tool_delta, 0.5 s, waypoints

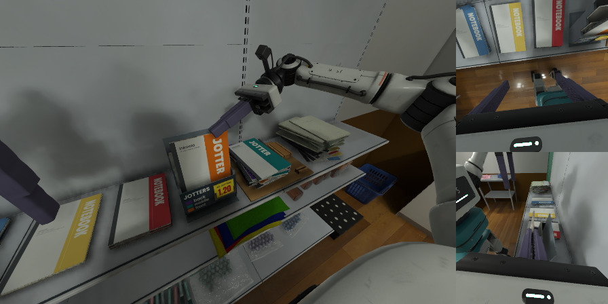R -32 186 346, -75 47 -46, -45 15 88, 5. L -270 154 68, 0 100 0, 88 0 47, 128. Base. Head -28 36. Camera 418, 0 59 81, 100 0 0

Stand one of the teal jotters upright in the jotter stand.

R505500493500500500515 L500500500 B500500500 E500500
